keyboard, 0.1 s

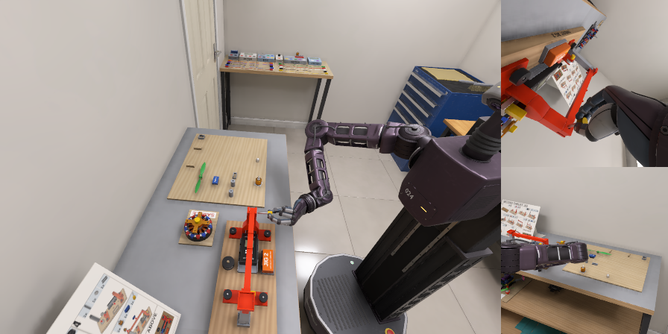R 94 613 461, -100 -2 8, -8 -9 -99, 6, tips 13 29 104, 20 45 105, 5 50 105, -8 37 47, -19 35 42. Base. Camera 1614, 3 66 75, 100 -4 0

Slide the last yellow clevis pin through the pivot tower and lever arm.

> a1 w1 x6
